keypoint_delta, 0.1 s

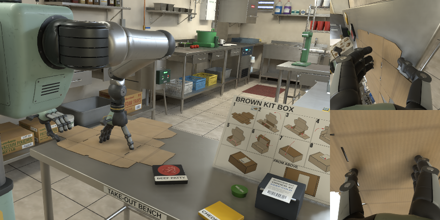R -185 529 1201, 0 100 1, -87 -1 50, 126, tips 0 -76 145, 23 74 146, 0 74 147, -23 74 147. L -433 501 1208, 68 61 -40, -54 79 30, 59, tips 0 40 145, 23 -37 146, 0 -37 147, -23 -37 147. Base. Camera 546, 1 30 96, 100 -5 0

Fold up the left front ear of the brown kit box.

R501510499495500502503501497t500500500i500500500m500500500r500500500 L507501497498503502503496499t500501500i500499500m500499500r500499500 B500500500
